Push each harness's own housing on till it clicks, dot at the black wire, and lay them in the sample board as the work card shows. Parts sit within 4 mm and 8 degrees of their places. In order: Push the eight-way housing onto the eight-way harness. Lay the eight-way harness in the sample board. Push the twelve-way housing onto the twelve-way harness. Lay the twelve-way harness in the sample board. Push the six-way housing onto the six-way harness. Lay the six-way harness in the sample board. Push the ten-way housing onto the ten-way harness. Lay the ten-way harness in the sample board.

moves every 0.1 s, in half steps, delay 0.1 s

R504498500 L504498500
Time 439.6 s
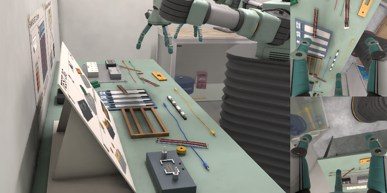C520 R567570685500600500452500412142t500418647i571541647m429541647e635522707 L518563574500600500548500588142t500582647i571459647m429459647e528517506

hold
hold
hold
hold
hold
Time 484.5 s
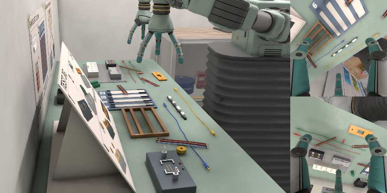C520 R498571645500600500508500400142t500418647i571541647m429541647e540522698 L517564525500600500492500600142t500582647i571459647m429459647e566518472

B513490543
R503496499 B510493532
B506496520
hold
hold
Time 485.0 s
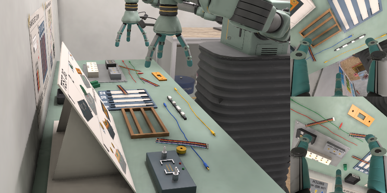C520 R487570632500600500520500402142t500418647i571541647m429541647e525522691 L521563515500600500480500598142t500582647i571459647m429459647e573517469

hold
hold
hold
hold
hold
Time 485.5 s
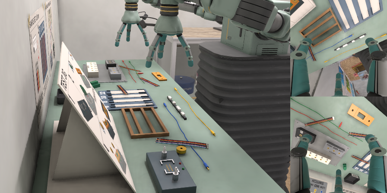C520 R487570632500600500520500402142t500418647i571541647m429541647e525522691 L522563515500600500480500598142t500582647i571459647m429459647e573518469

hold
hold
hold
hold
hold
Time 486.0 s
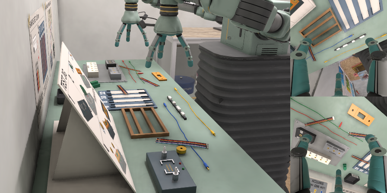C520 R487570632500600500520500402142t500418647i571541647m429541647e525522691 L522563515500600500480500598142t500582647i571459647m429459647e573518469

hold
hold
hold
hold
hold
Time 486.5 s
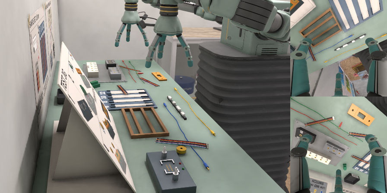C520 R487570632500600500520500402142t500418647i571541647m429541647e525522691 L521563515500600500480500598142t500582647i571459647m429459647e573518469

hold
hold
hold
hold
hold
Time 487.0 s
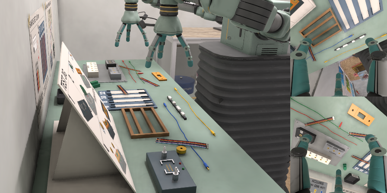C520 R487570632500600500520500402142t500418647i571541647m429541647e525522691 L521563515500600500480500598142t500582647i571459647m429459647e573518469

hold
R503496502 L502498501t500499500i499501500m501501500
R509496512 L497502510500494500500t500491500i492505500m508505500
R515496522 L491508521502486501500t500488500i490506500m510506500
R528498545 L479518540500472503500t500489500i490505500m510505500
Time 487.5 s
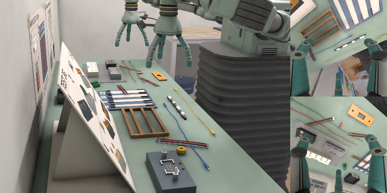C520 R488570633500600500520500402142t500418647i571541647m429541647e525522691 L521564516500600500479500598135t500576647i566462647m434462647e573518470

R540498565 L466526560500460503500t500492500i491505500m509505500
R554498590 L453536580500446503500t500494500i490505500m510505500
R564498606 L443544595499436504500t500495500i491506500m509506500
R570498618 L438550604501430506500t500495500i491506500m509506500
R573498621 L435554609501426506500t500493500i490506500m510506500
